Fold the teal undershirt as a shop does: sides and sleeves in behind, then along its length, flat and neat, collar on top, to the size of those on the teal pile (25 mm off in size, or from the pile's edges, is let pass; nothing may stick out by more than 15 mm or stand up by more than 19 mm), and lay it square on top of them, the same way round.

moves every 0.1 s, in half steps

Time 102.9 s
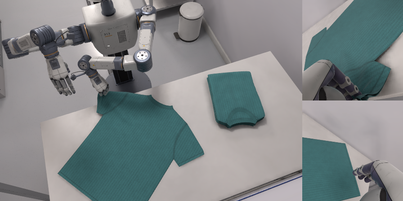C564 R398729385506600503531501405096t515488623i521606624m504606625r487607622l472604602e323727432 L410818417500600500437500577000t516465624i522451625m503454625r488453622l473451609e476765439

R529510490510508476500
R533512489513510472500
R537514490516512469500
R542514489521514464500
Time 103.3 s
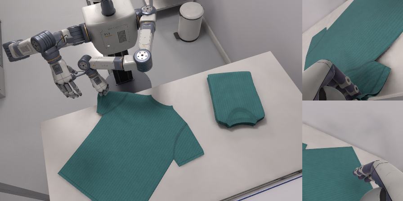C564 R406731383527596511524505403096t515488623i521606624m504606625r487607622l472604602e323730430 L410818417500600500437500577000t516465624i522451625m503454625r488453622l473451609e476765439

R544512486524516460500
R547510484527518457500
R547508484531520454500
R547504482536524451500
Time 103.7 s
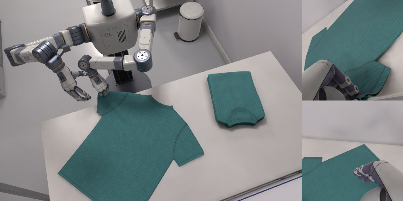C564 R417733380557579524515519403096t515488623i521606624m504606625r487607622l472604602e323735427 L410818417500600500437500577000t516465624i522451625m503454625r488453622l473451609e476765439

R546502478541526448500
R543500473548528446500
R538498468553530443500
R534496461559532442500
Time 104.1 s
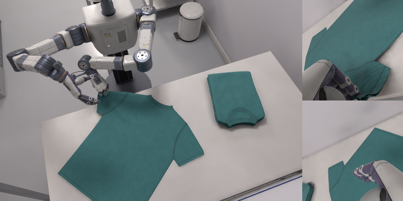C564 R428731375587540530509547412096t515488623i521606624m504606625r487607622l472604602e323741424 L410818417500600500437500577000t516465624i522451625m503454625r488453622l473451609e476765439

R525496455565534441500
R517496446570534438500e496544489
R507500438575536436500e496548489
R494506431579536436500e493546494 L500502500
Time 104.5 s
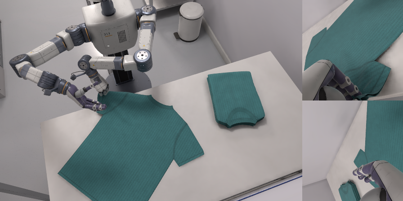C564 R433728363598484512519580444096t515488623i521606624m504606625r487607622l472604602e323750421 L410818417500600500437500577000t516465624i522451625m503454625r488453622l473451609e476765439

R481512424583536435500e495544495
R470522417588536432500e495546497
R459534412591536429500e494548499
R448550408591536427500
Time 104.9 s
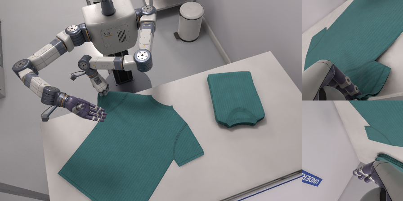C564 R426731343576447463554584491096t515488623i521606624m504606625r487607622l472604602e322760421 L410818417500600500437500577000t516465624i522451625m503454625r488453622l473451609e476765439

R435564409590534425500
R425578410590536423500e490544508 Le500500498
R415594416591538421500e489544510
R409608425585538417500
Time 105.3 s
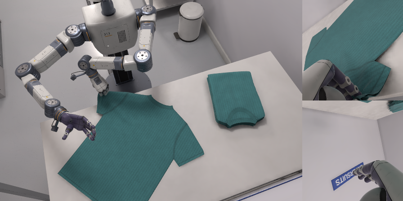C564 R409748322529460413592537514096t515488623i521606624m504606625r487607622l472604602e320769422 L410818417500600500437500577000t516465624i522451625m503454625r488453622l473451609e476765439

R403618434582540415500
R398618443576542415500
R415566449554540427500
R442508449532534442500
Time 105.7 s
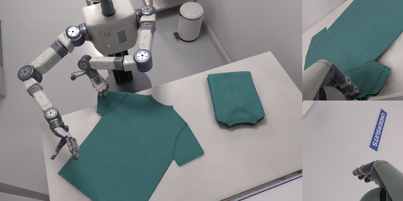C564 R387772308490507401596475489096t515488623i521606624m504606625r487607622l472604602e319777424 L410818417500600500437500577000t516465624i522451625m503454625r488453622l473451609e476765439

R458476451524530452500e526494475
R467478455526526459500e529490474
R472488463530524460500e528490476
R478498470532520460500e528492476
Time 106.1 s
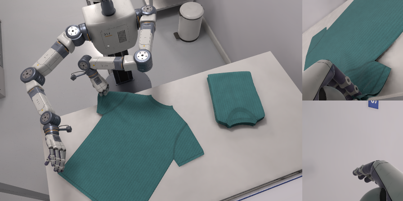C564 R378770298477533409578450462096t515488623i521606624m504606625r487607622l472604602e324775419 L410818417500600500437500577000t516465624i522451625m503454625r488453622l473451609e476765439

R487506476532516462500e525492481
R498510483533514465500e527492480
R507512489535510465500e527490480
R509524496537504472500e522492487
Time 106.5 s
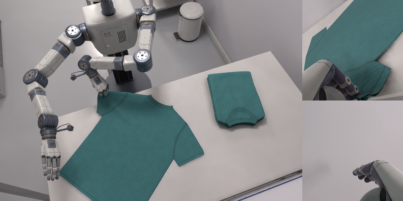C564 R377773295481561423558444441096t515488623i521606624m504606625r487607622l472604602e330774415 L410818417500600500437500577000t516465624i522451625m503454625r488453622l473451609e476765439

R494548501538502486500e515490489
R478576507541502501500e507490496
R468586513540500505500e503492497
R471582518540496505500e502492500
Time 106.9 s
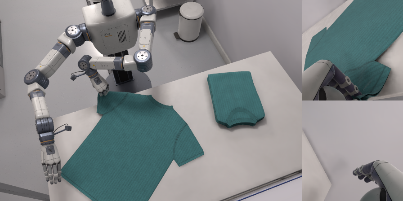C564 R374788297483582445556462426096t515488623i521606624m504606625r487607622l472604602e332772413 L410818417500600500437500577000t516465624i522451625m503454625r488453622l473451609e476765439

R474572523536494504500e500486498
R478562526532494503500e500490498
R479552526531494501500e503490497
R483546527529492499500e502490499
